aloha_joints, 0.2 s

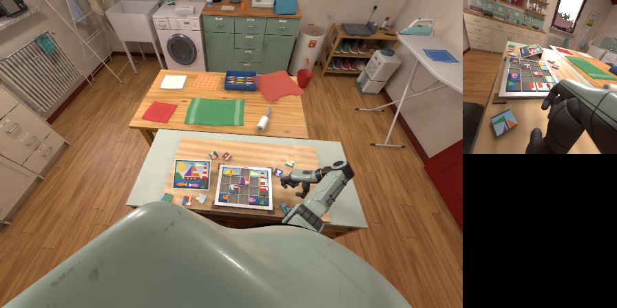R joints 1 32 52 35 -107 -90, 547 99 53, -34 -5 -94, -17 98 1, 28, tips 22 24 129, 22 89 130, 8 52 90, -13 49 80. Torso joints 744. Base. Head 46 55. Camera 80 52 912, 39 41 -82, 72 -69 0
[0.014, 0.560, 0.905, 0.612, -1.875, -1.579, 0.24, 0.022, 0.024, 0.129, 0.022, 0.089, 0.130, 0.008, 0.052, 0.090, -0.013, 0.049, 0.080, 0.744, 0.000, 0.000, 0.000, 0.804, 0.968]

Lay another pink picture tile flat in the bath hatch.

[0.117, 0.550, 0.922, 0.624, -1.846, -1.520, 0.24, 0.022, 0.024, 0.129, 0.022, 0.089, 0.130, 0.008, 0.052, 0.090, -0.013, 0.049, 0.079, 0.744, 0.000, 0.000, 0.000, 0.802, 0.968]
